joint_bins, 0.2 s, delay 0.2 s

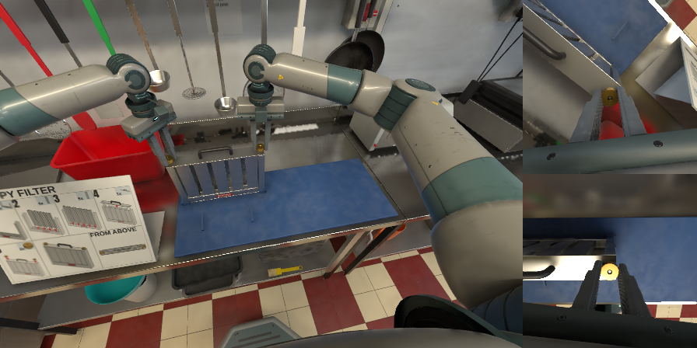R joints 84 27 -79 91 -96 98 73, 651 -119 241, 0 0 -100, -16 -99 0, 27. L joints 89 34 -87 93 89 -92 -72, 651 177 241, -1 0 -100, -75 66 1, 25. Torso joints 867. Base. Head -12 49. Camera 135 -16 704, 64 -13 -76, -20 -98 0

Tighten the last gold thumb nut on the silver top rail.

126 128 132 129 126 130 214 0 129 128 127 128 128 128 44 0 128 128 128 128 128 128
